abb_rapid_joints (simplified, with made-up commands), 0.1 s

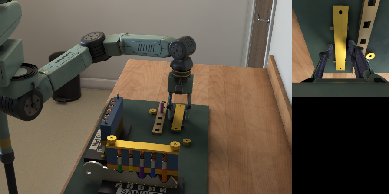R joints -58 103 80 91 76 99 63, 748 95 38, 0 0 -100, -99 16 0, 44. Torso joints 570. Base. Camera 616 -1220 744, 1 90 -44, 100 0 2
MoveAbsJ [-57.6,103.4,80.1,91.5,76.2,99.4,62.9], v10, fine, tool0;
g_MoveTo 44.4;
Set_torso [569.8];
Set_base [0.0,0.0,0.0];

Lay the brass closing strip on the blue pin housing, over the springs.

MoveAbsJ [-57.5,103.4,80.1,91.4,76.1,99.5,62.9], v10, fine, tool0;
g_MoveTo 25.4;
Set_base [-0.1,0.1,0.0];
